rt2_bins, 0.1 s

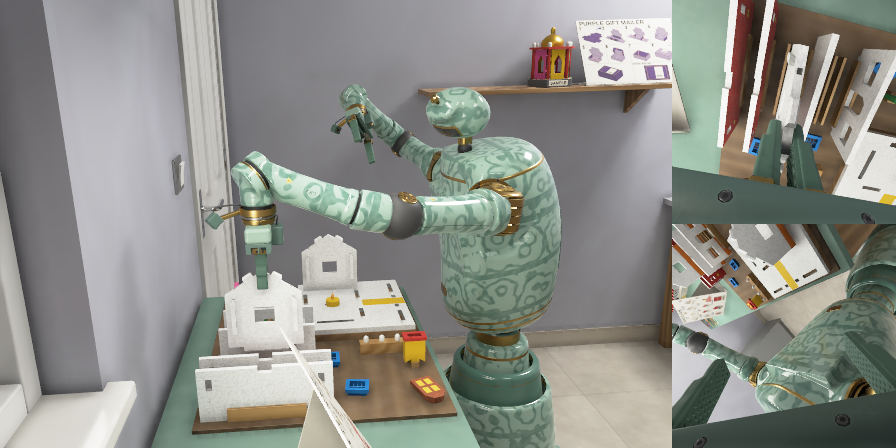R 345 -251 1189, -8 74 -66, -42 -63 -65, 110. L 627 436 1048, 0 1 -100, 0 -100 -1, 7. Base. Camera 550 1553 1479, -6 -96 -28, -100 7 -3

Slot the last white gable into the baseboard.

0 128 128 128 128 128 128 0 128 128 137 128 128 128 238 128 128 128
